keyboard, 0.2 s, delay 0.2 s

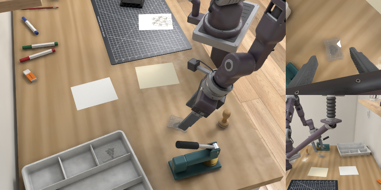R 123 757 565, -35 93 13, 34 -1 94, 75. Camera 824, -1 76 65, 100 1 0

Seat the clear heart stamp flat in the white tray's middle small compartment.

> a10 f24 w4 e1
